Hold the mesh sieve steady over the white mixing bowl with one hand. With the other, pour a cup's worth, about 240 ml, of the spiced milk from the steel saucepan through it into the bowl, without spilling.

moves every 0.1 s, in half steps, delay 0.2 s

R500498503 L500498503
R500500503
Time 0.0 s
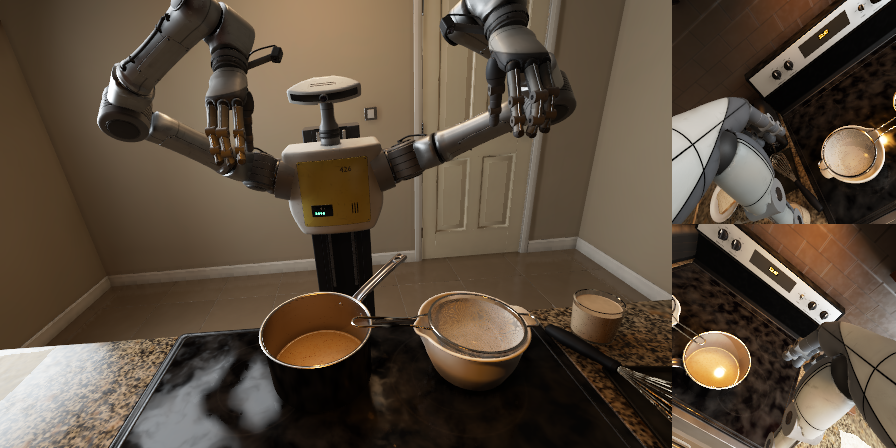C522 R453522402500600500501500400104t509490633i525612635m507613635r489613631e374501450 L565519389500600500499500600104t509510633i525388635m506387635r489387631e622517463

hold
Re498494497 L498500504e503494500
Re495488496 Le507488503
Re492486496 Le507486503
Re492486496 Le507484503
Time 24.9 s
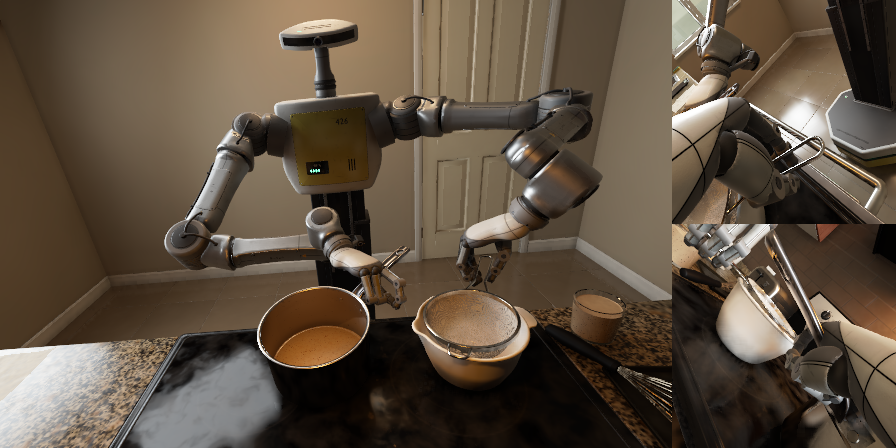C522 R508602381511587452557455432000t528593610i524601613m506553569r488548575e400578432 L563593393502600503591500459006t516463634i525440635m506443635r489436631e625525452

R493456510510500517500 Lt498495499
R493448507506500515500 Lt498495499
R496440505502500513500 Lt498495498
R496440505501500512500e514452471 Lt498495498
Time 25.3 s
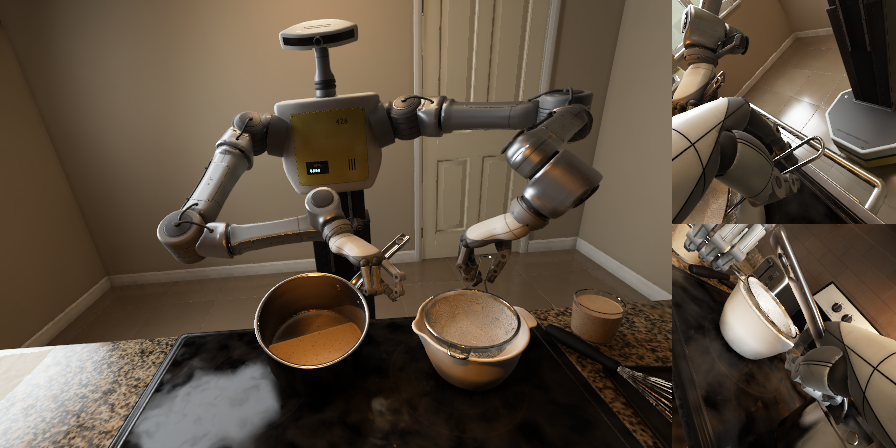C522 R506595382504592461561467428000t528593610i524601613m506552569r488547576e401570426 L563593393502600503591500459006t516463635i525440635m506443635r489436631e625525452

R498444504e513454474 Lt498495498
R498456504e510464480 Lt498495499
R498468504496500508500e511474485 Lt498496499
R498478504e509482489 Lt498496499
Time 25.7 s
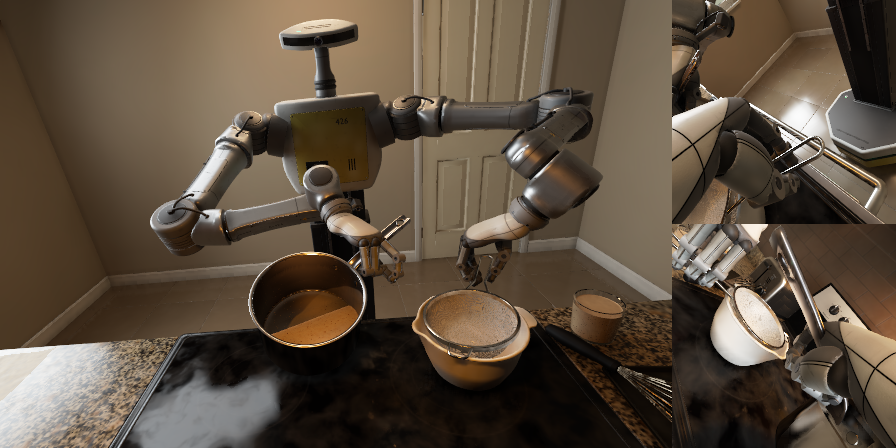C522 R506585383502593463561470427000t528593610i524601613m506553569r488547576e402563422 L563593393502600503591500459006t516463634i525440635m506443635r489436631e625525452

Re509486491 Lt498495499
Lt498495499
Lt498495499
Lt498495499
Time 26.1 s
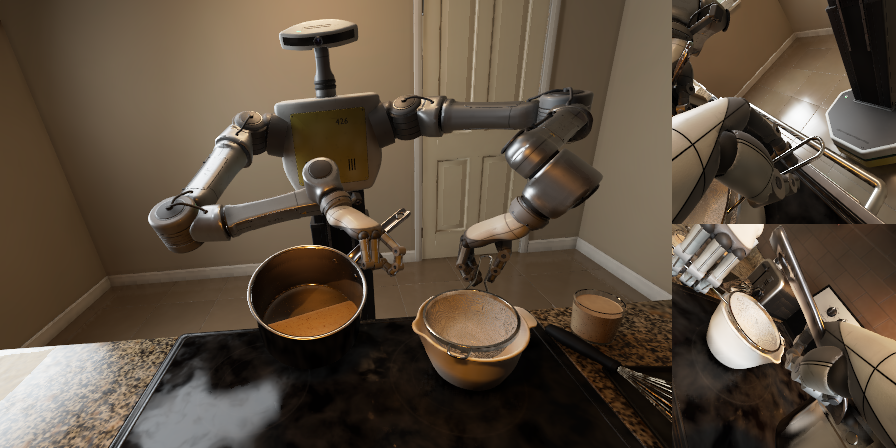C522 R506584383502593463562470427000t528593610i524601613m506553569r488547576e402561422 L563593393502600503591500459006t516463634i525440635m506443635r489436631e625525452

R498490504 Lt498495499
R499488506496498508500 Lt498495498
R500482507496492508500 Lt498495498
R501476509494488509500 Lt498495498
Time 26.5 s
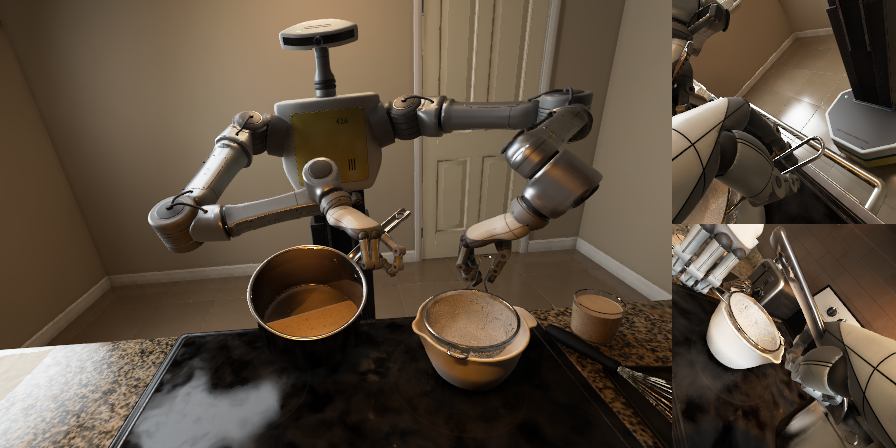C522 R506583383502593463562470427000t528593610i524601613m506553569r488547576e402561422 L563593393502600503591500459006t516463635i525440635m506443635r489436631e625525452

R503470508493484510500 Lt498496499
R505464507494482512500 Lt498496499
R507458510494478512500 Lt498496499
R508452511494472512500 Lt498495499
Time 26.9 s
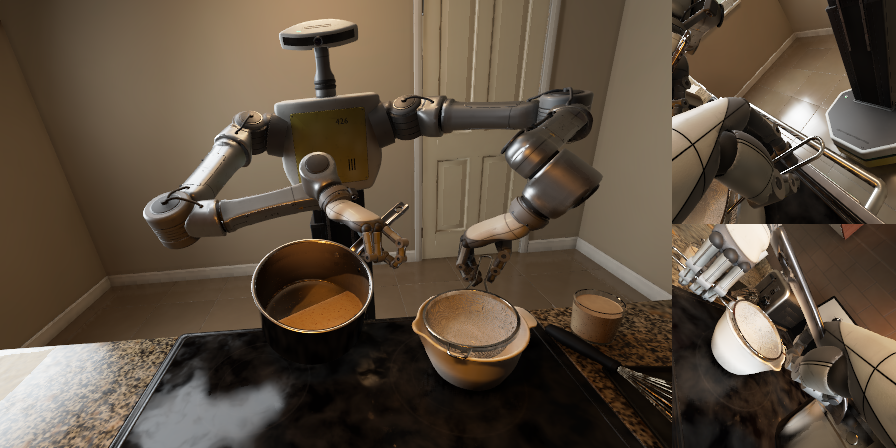C522 R507579384503593463570472435000t528593610i524601613m506553569r488547576e400556420 L563593393502600503591500459006t516463634i525440635m506443635r489436631e625525452

R506452513492470513500 Lt498495499
R507454510492468513500e488438486 Lt498495499
R506458508492468513500e489436488 Lt498495499
R505462507494468512500e489438491 Lt498495499
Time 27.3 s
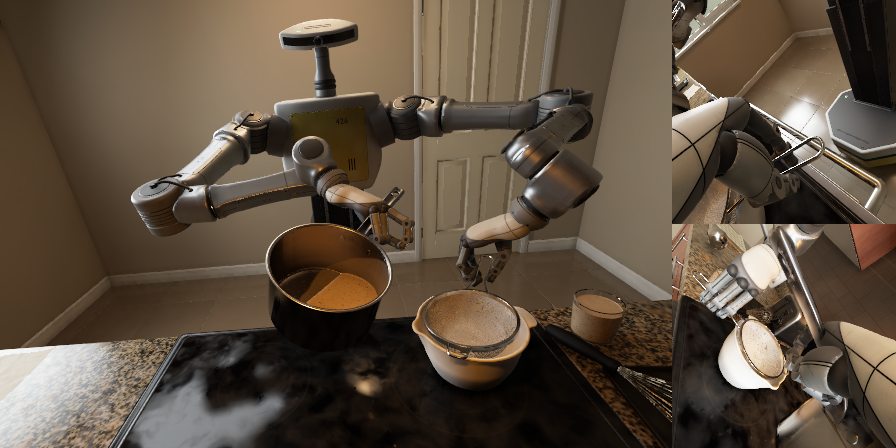C522 R509572385506592462582474449000t528593610i524601613m506553569r488547576e398549419 L563593393502600503591500459006t516463634i525440635m506443635r489436631e625525452

R502470503494468512500e493442493 Lt498495499
R501476502492468513500e494450495 Lt498495498
R497482500491468511500e495450496 Lt498495498
R497488500491468511500e493448497 Lt498495498
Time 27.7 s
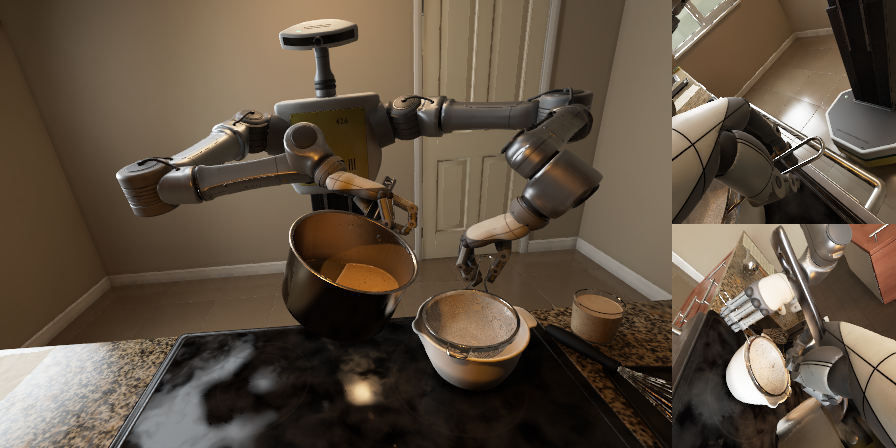C522 R511566385509593463593479471000t528593610i524601613m506553569r488547576e395537417 L563593393502600503591500459006t516463634i525440635m506443635r489436631e625525452

R495490496491470511500 Lt498496499
R495492496491470511500 Lt498496499
R495492496491472511500 Lt498496499
R495490496491476511500r499501494 Lt498495499
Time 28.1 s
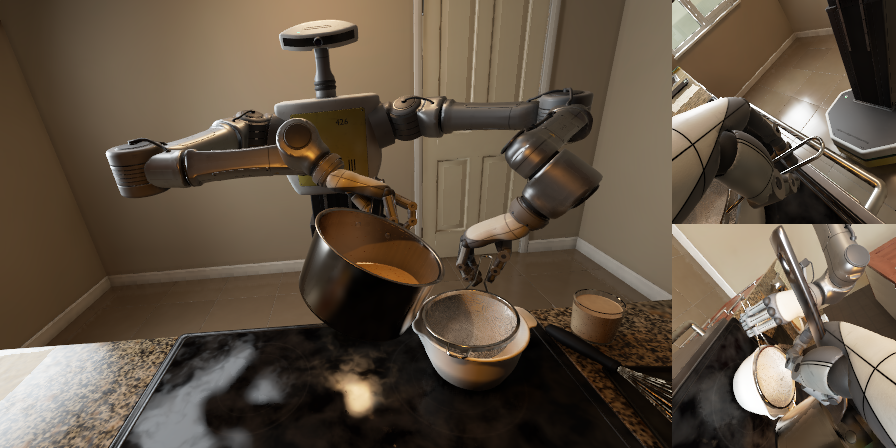C522 R511566384512593465599486497000t528593610i524601613m506553569r488547576e393525417 L563593393502600503591500459006t516463634i525440635m506443635r489436631e625525452

R496490498490480514500 Lt498495499
R497492500490486517500 Lt498495499
R497492500488492518500 Lt498495499
R496494501487496519500t502508493 Lt498495499
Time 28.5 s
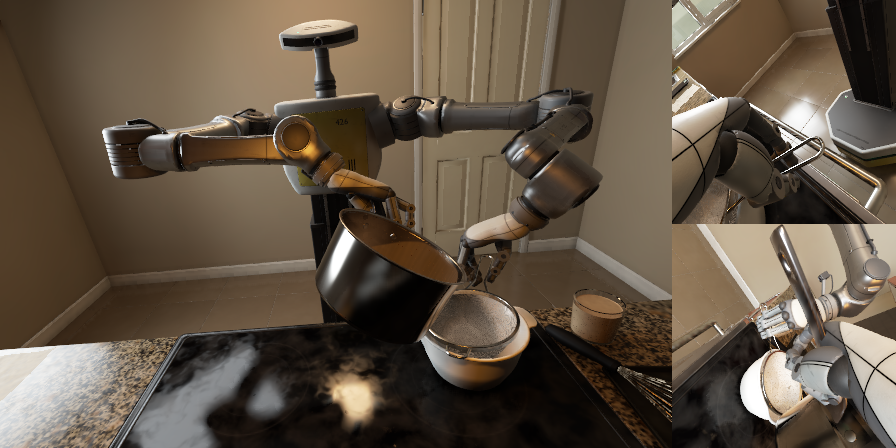C522 R511566383508593465599496512000t528593610i524601613m506552569r487547576e396516416 L563593393502600503591500459006t516463634i525440635m506443635r489436631e625525452

R496492501485500520500t502506495 Lt498495499
R497492502483506522500t501505497 Lt498495498
R498494504483508522500t501503498 Lt498495498
R501494504485506520500t501503499 Lt498495498
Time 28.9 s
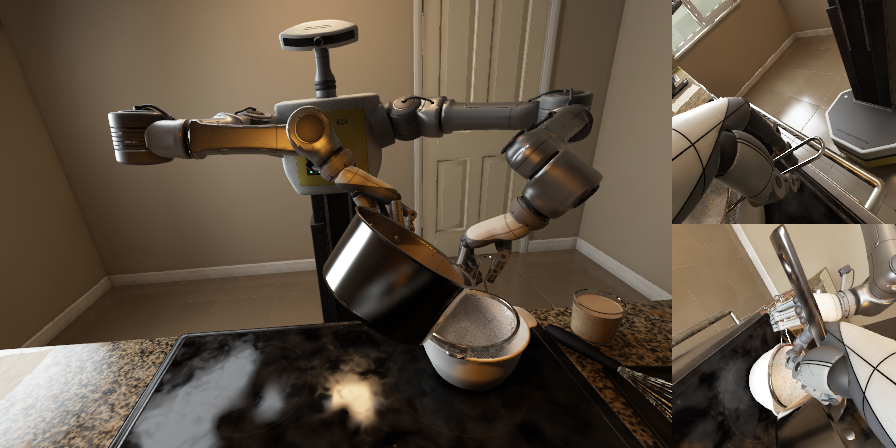C522 R510566382496592462599510513000t528593610i524601613m506552569r487548577e400512415 L563593393502600503591500459006t516463634i525440635m506443635r489436631e625525452

R501494504486504518500 Lt498496499
R501492504488504514500m500501497 Lt498496499
R499492506488502511500 Lt498496499
R498492504489500508500 Lt498496499
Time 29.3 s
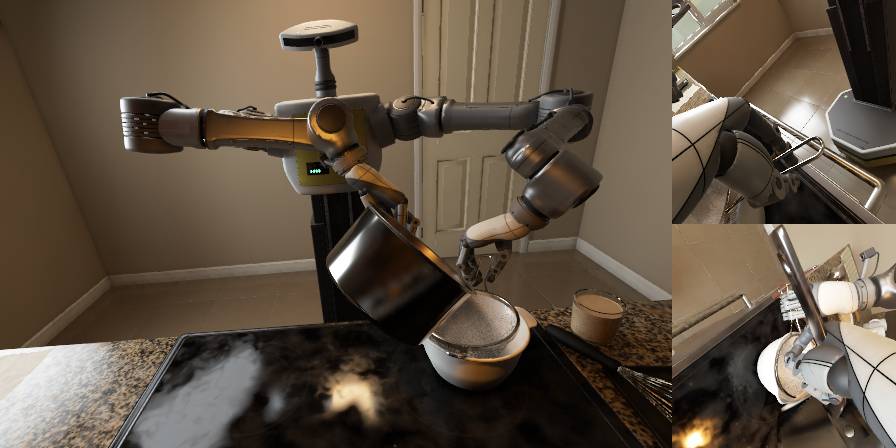C522 R510567382481589458597525508000t527591614i524600613m506553569r487548576e408507413 L563593393502600503591500459005t516463634i525440635m506443635r489436631e625525452

R498492504491500504500 Lt498496499
Lt498496499
Lt498496499
Lt498495499
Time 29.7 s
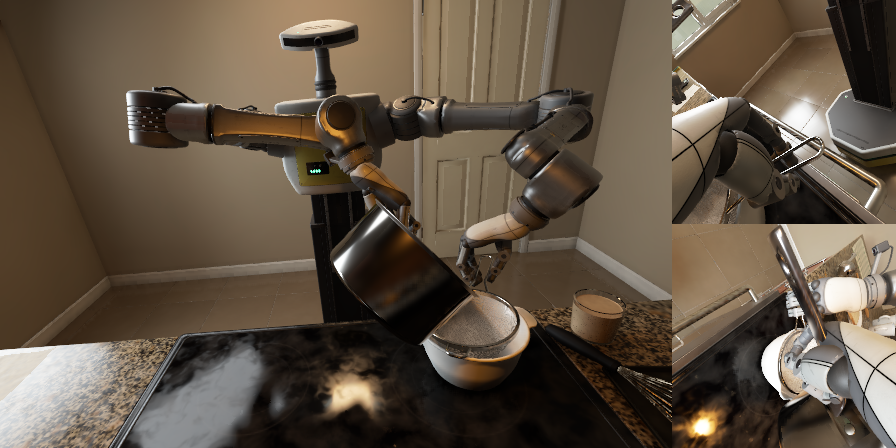C522 R509567382476587457595530508000t527591614i524600614m506553568r487549575e412505413 L563593393502600503591500459006t516463634i525440635m506443635r489436631e625525452

Lt498495499
Lt498495499
Lt498496499
Lt498495499
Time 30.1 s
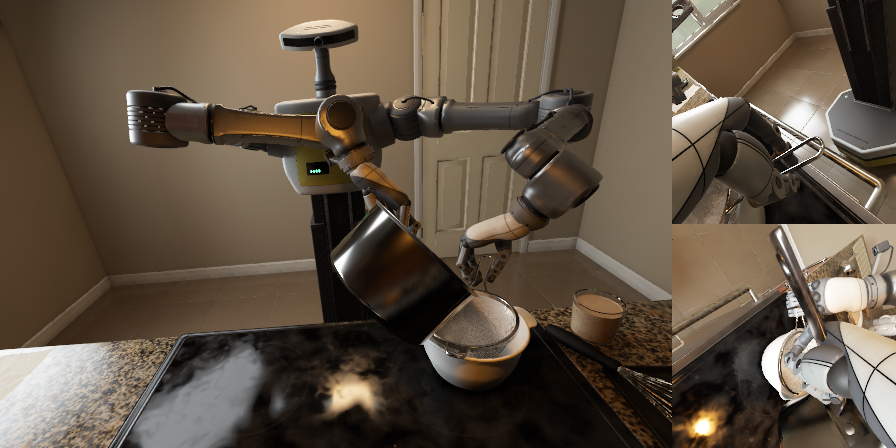C522 R509567382476587457595530508000t527591614i524600614m506553568r487549575e412505413 L563593393502600503591500459005t516463634i525440635m506443635r489436631e625525452

R498492504 Lt498495499
Lt498495499
Lt498495498
Lt498495498
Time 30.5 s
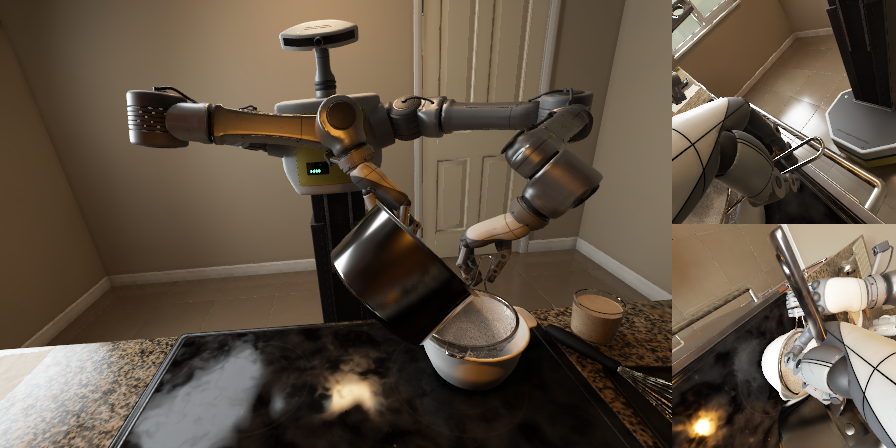C522 R509567382476587457595530508000t527591614i524600614m506553568r487549575e412505413 L563593393502600503591500459006t516463634i525440635m506443635r489436631e625525452

Lt498495498
Lt498496499
Lt498496499
Lt498496499
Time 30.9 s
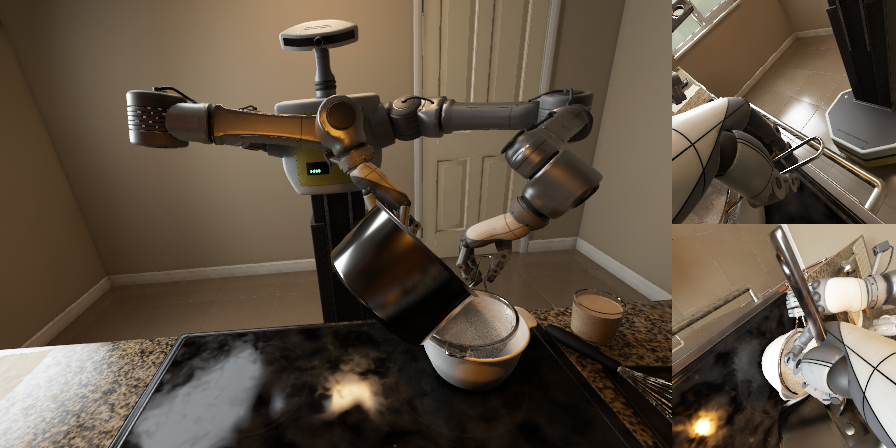C522 R509567382476587457595530508000t527591614i524600614m506553568r487549575e412505413 L563593393502600503591500459005t516462634i525440635m506443635r489436631e625525452

Lt498496499
Lt498496499
Lt498496499
Lt498496499
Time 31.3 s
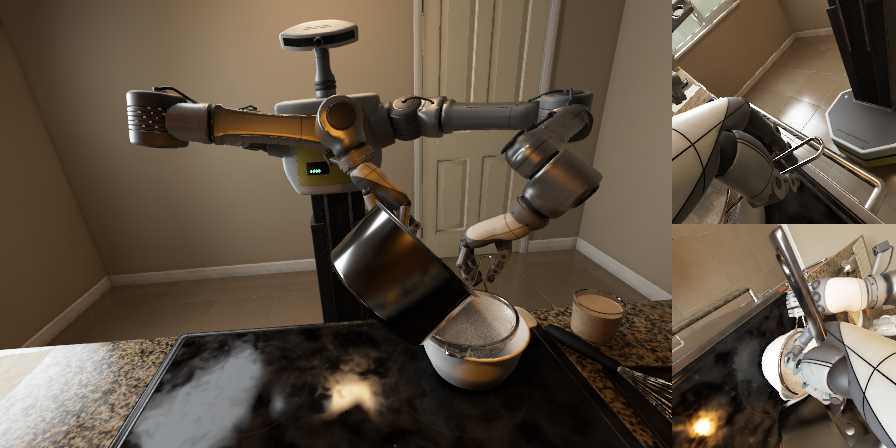C522 R509567382476587457595530508000t527591614i524600614m506553568r487549575e412505413 L563593393502600503591500459005t516463634i525440635m506443635r489436631e625525452

R499494506491500501500 Lt498496499
R499496506490500503500 Lt498496499
R501498504489498505500 Lt498496499
R500498507491498509500 Lt498496499
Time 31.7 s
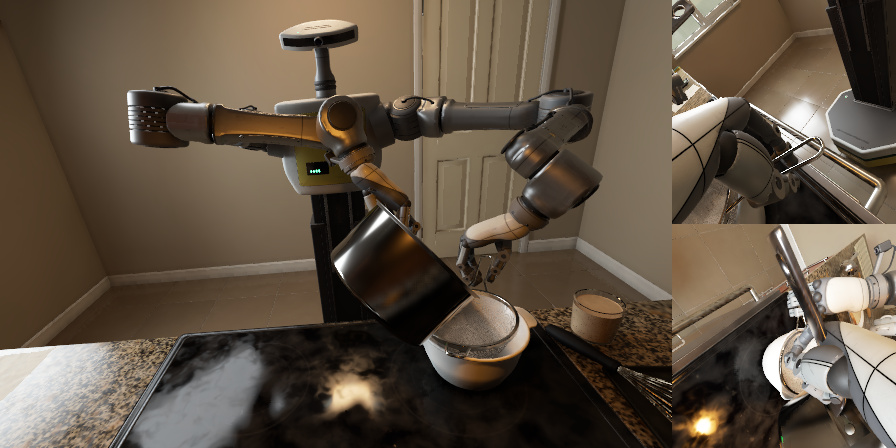C522 R509567382475586457595532508000t527591614i524600614m506553568r487549575e412504413 L563593393502600503591500459005t516463634i525440635m506443635r489436631e625525452

R501500509491498511500 Lt498496499
R501502509490498510500 Lt498495499
R502500506489498508500 Lt498495499
R501496504489498508500m500500497e522488499 Lt498495499
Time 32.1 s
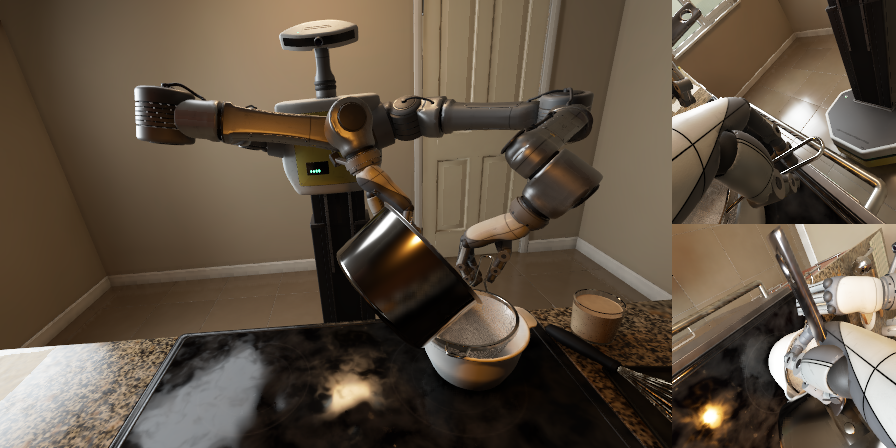C522 R510569383469584455592539509000t527591614i524600614m506553568r487549575e416503413 L563593393502600503591500459005t516463634i525440635m506443635r489436631e625525452

R501494504490500507500 Lt498496499
R502494506490500507500 Lt498496499
R502494506489500505500 Lt498496499
R502494503489500505500 Lt498496499
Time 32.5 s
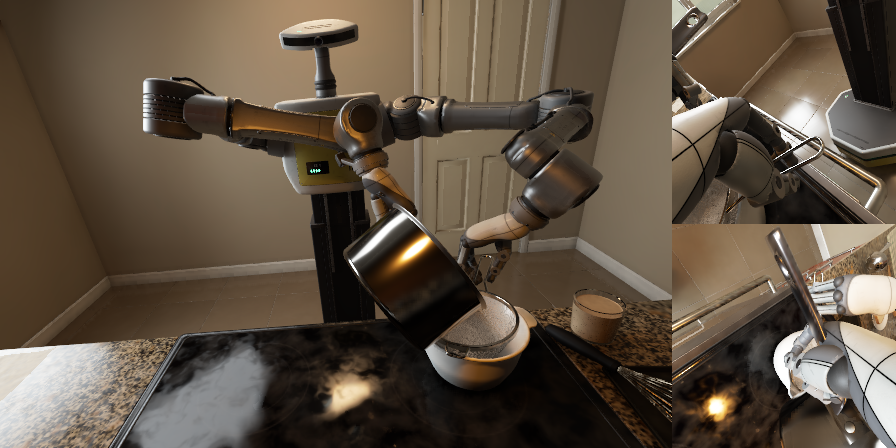C522 R510570383463581454589545509000t527591614i524600614m506553568r486549575e420501412 L563593393502600503591500459005t516463634i525440635m506443635r489436631e625525452

R502494503491500504500 Lt498495499
R502494506491500504500 Lt498495499
R502494506489500505500 Lt498495499
R501494504489500505500 Lt498495498
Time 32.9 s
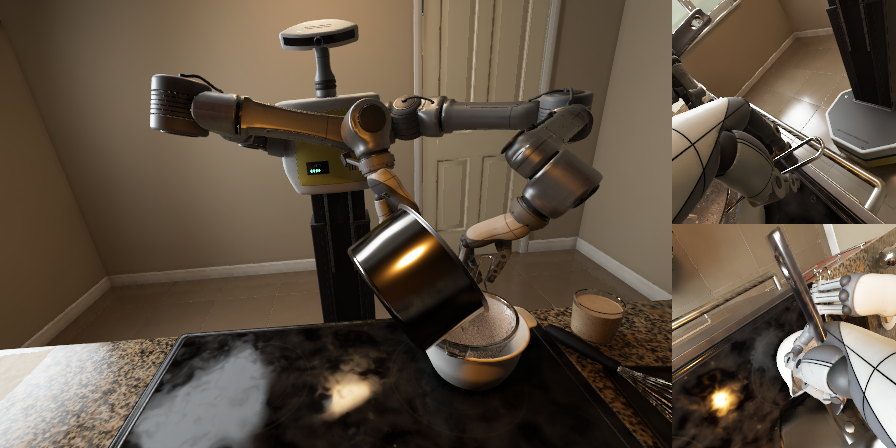C522 R511570383459578452586551508000t527591614i524600614m506553567r486549575e425500412 L563593393502600503591500459005t516463634i525440635m506443635r489436631e625525452

R503494505489500505500 Lt498495498
R503492505489500505500 Lt498495498
R503492505489500505500 Lt498496499
R501494504491500504500 Lt498496499
